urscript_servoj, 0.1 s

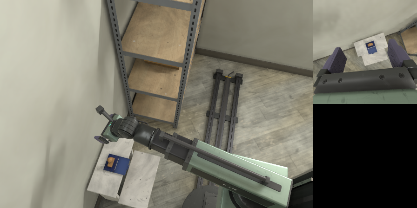R joints 10 51 39 0 -47 0, 656 -108 1154, 67 -12 -73, -18 -98 0, 94. Torso joints 818. Base. Camera 347 241 2129, 12 -47 -88, -97 -26 0
servoj([0.1756, 0.051, 0.039, -0.0046, -0.8185, 0.0037])
rq_move(0)
set_torso([0.818])
set_base([0.000, 0.000, 0.0000])

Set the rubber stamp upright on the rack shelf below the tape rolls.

servoj([0.1755, 0.050, 0.038, -0.0052, -0.8029, 0.0043])
set_torso([0.790])
